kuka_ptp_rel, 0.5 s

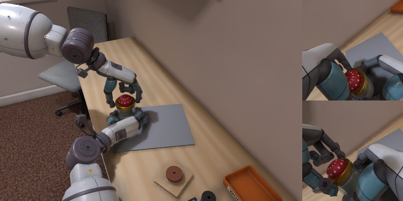R joints 84 -6 -73 92 -17 -61 139, 709 459 35, 34 89 -31, 94 -35 1, 61, tips 22 17 153, 30 98 155, 6 98 154. L joints 12 110 14 111 -91 39 -156, 711 467 88, 0 0 -100, -98 17 0, 49, tips 22 -11 153, 21 -105 155, 9 -55 79. Torso joints 278. Camera 559 -123 570, 31 72 -63, 91 -42 -2

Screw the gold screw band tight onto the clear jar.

R: PTP_REL {A1 -0.06, A2 0.00, A3 -0.04, A4 -0.08, A5 -0.05, A6 0.06, A7 0.05}
R: GRIP(46.3)
L: PTP_REL {A1 -3.84, A2 4.76, A3 3.23, A4 5.33, A5 -21.29, A6 14.73, A7 48.69}
L: GRIP(53.8)
L: SET_thumb({thumb_x 0.0, thumb_y 0.3, thumb_z 0.0})
L: SET_middle({middle_x 0.0, middle_y 1.3, middle_z 11.8})
